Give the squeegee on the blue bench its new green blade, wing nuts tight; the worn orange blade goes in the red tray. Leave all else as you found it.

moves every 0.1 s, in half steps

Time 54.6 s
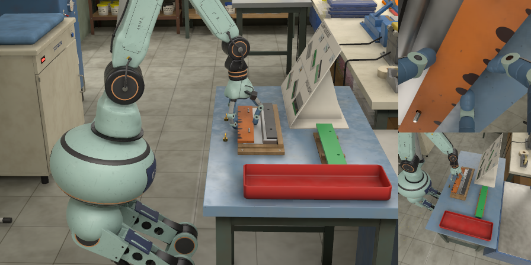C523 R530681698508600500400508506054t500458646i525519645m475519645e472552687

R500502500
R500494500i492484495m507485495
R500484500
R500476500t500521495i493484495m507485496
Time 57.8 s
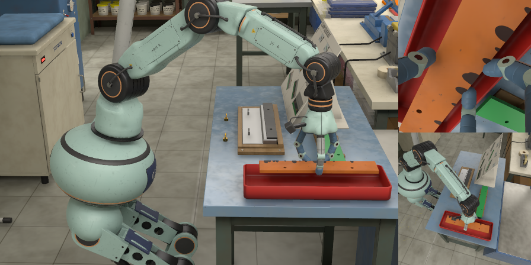C523 R572671599500600496506504600049t500458647i520518644m479519644e505583650

R498528501
R499540503
R497544504500502500500m508488496
R496540502
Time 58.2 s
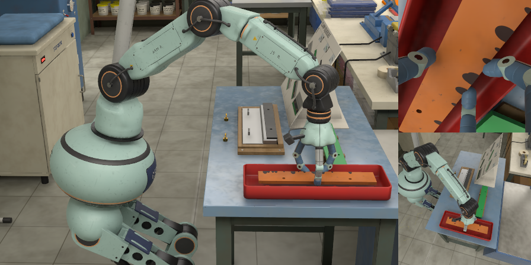C523 R572680599500600496506504600049t500458647i520518644m479518644e507585649

R498528501
R500522500
R500516500
R500508500
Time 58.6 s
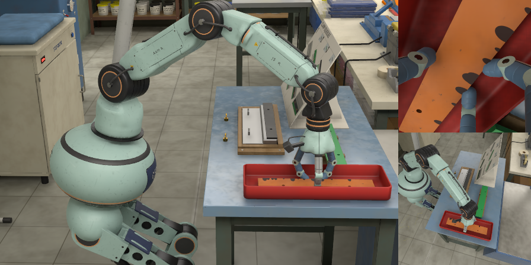C523 R572685599500600496506504600049t500458647i520518644m479518644e508587648

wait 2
R500500500t500516496i493492497m506492497
Rt500505499i498497499m502497499
Rt500499500i501500500m499500500
Rt500497500i503501500m497501500
Rt500496500i505502500m495502500
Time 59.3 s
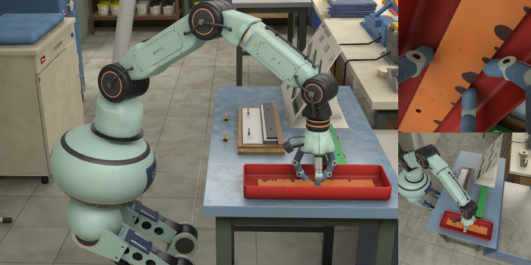C523 R572685599500600496506504600052t500455647i521519644m479519644e508587648

Rt500491500i518507502m482507502
Ri518505502m479506502
R500500500t500499500i516505502m482506502
Rt500505499i512502501m487503501
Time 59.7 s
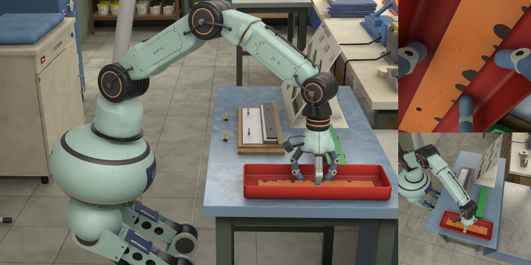C523 R572684599500600496506504600079t500448647i537524646m461524646e508587648

R500502500i509501501m491501501
R500500500t500503500
R500488500
R500472500m499499500
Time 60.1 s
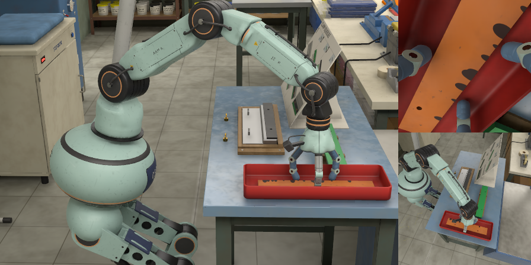C523 R572683599500600497506503600086t500453647i546525647m453525647e507586648

R498446501i497499500m505499500
R502428508500506500500i495499500m506498500
R519438540502534499500m506499500
R535464576502562499500
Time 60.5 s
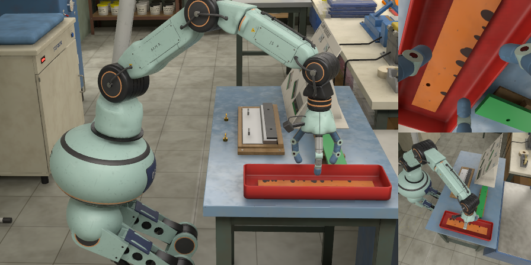C523 R573670603500600497517503598080t500453647i542524647m457524647e505582652

R544484599502580499500
R548492608502588499500
R548494608502588499500
R548496608502588499500
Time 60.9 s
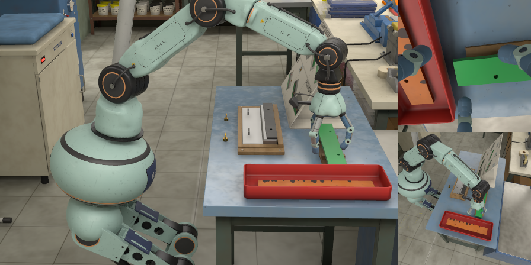C523 R583668625499600498571503570079t500453647i541524647m459524647e508580661

R548496608502590499500
R547496606504588498500
R543498597503582496500
R536504582501570497500
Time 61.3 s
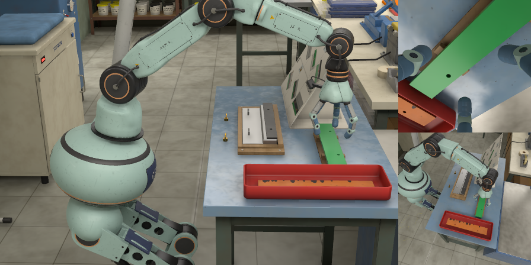C523 R593667648499600499599501514079t500453647i541524647m459524647e513583670

R522520552502544499500
R507532519
R500522500
hold
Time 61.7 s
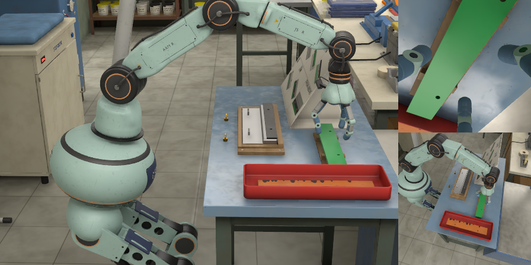C523 R596672654499600500600501494079t500453647i541524647m459524647e515585672

R500500500500500500500
hold
hold
R499512498
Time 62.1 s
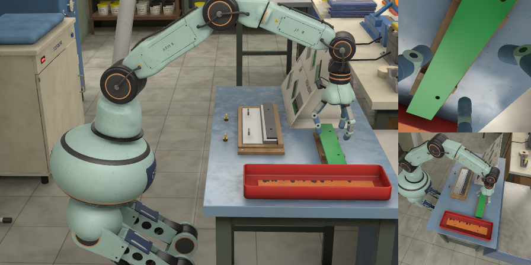C523 R596672654499600500600501494079t500453647i541524647m459524647e515585672

R499526498
R499532498
R499534498
R499530498
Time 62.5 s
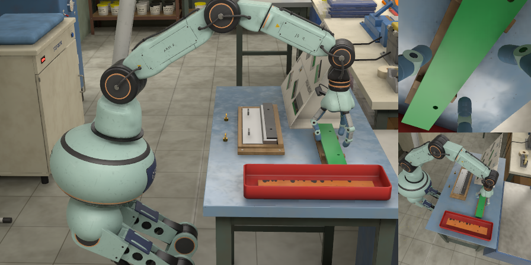C523 R596678654499600500600501494079t500453647i541524647m459524647e516587672

R499526498
R499516498
hold
hold
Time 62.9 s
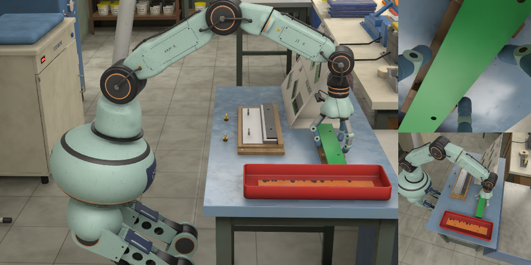C523 R596682654499600500600501494079t500453647i541524647m459524647e517588671

hold
Rt500512500i490494500m510494500
hold
Rt500512500i490494500m511494500
Rt500503499i497497499m503497499
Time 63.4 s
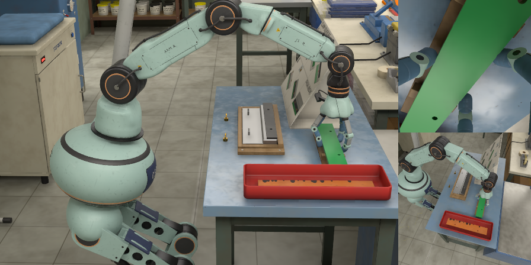C523 R596681654499600500600501494065t500459648i535522647m466521647e517588671

Rt500510497i490492497m509492497
Rt500517494i483487493m516487493
Rt500518494i483487493m516487493
Rt500522494i485486494m516486494
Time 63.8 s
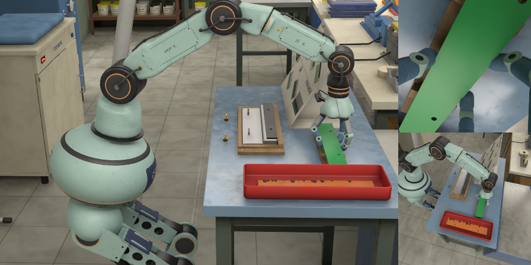C523 R596682654499600500600501494056t500459647i527520645m473519645e517588671

Rt500521494i489485495m511487496
Ri492485496m508486496
Ri492484496m508485496
R500490500
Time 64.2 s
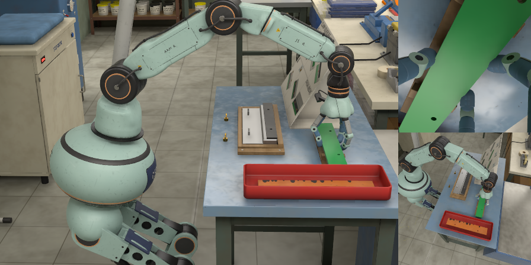C523 R596682654499600500600501494054t500459647i526519645m474519645e517588671

R500472500i493484496m507484496
R490454502
R473438504i494484496m506484496
R445442506
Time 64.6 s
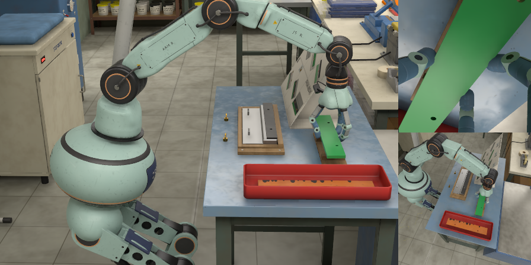C523 R594673654499600500600501494055t500458647i527518645m474518645e513583672

R414470509i494484496m505484496
R393490512
R387496513i495484496m504484496
R388498519
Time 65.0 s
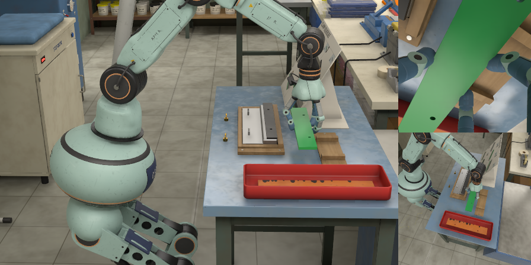C523 R573669656500600500600500494055t500458647i527518645m474517645e497567675

R391498531i496483496m503484496
R408498554
R434498581
R458498604
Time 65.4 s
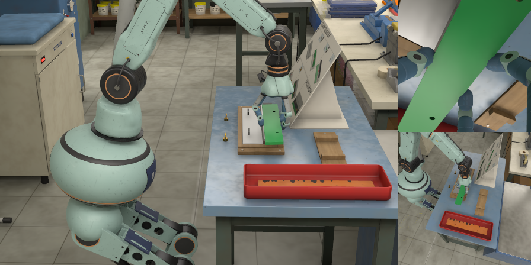C523 R553669668500600500600500494055t500457647i527517645m473517645e483557681

R475496613
R483496610
R486498599
R491504575
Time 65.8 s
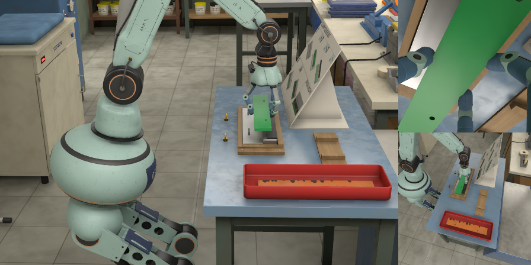C523 R548668691499600499600500494055t500457647i527517645m473517645e479554686

R494514545
R499514521
R501506506
hold
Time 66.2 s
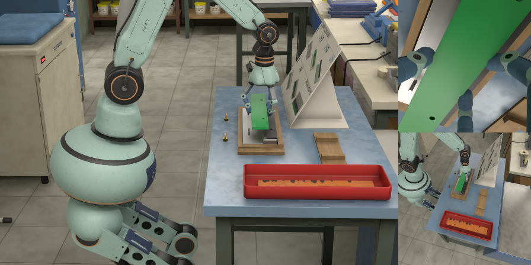C523 R547671697499600500600501494055t500457647i527517645m473517645e480555687

hold
R485502500
R469504504501500502500
R458506504502500504500
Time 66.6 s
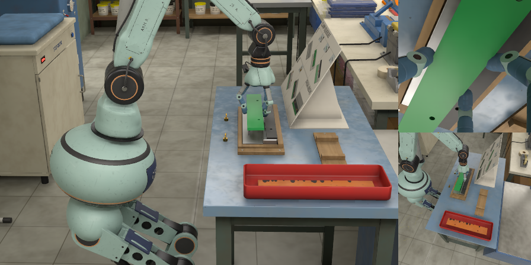C523 R543671698498600500600502494055t500457647i527517645m473517645e478554687

R455508503500500504500
R465514501
R481518502
R494522501501500502500
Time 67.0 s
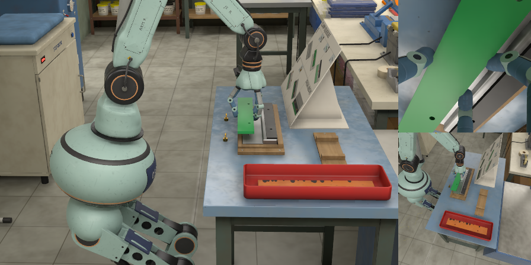C523 R537675698497600500600503494055t500457647i527517645m473517645e475553687

R500522500
R499520498
R500520500
R500520500
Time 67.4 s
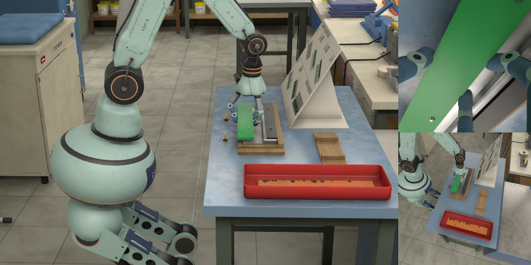C523 R537680698496600500600504494055t500457647i527517645m473517645e479555688

R500518500
R500512500
Rt500525493i497485497m503486497
hold
hold
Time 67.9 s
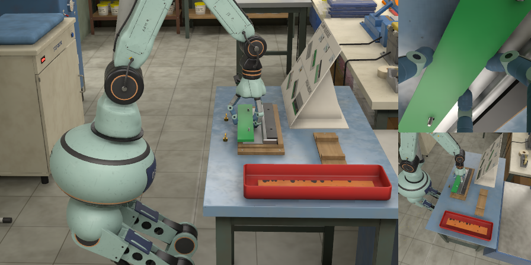C523 R537681698497600500600503494055t500456647i527516644m473516644e480555688

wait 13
Ri497486498m502486498
hold
hold
hold
hold
hold
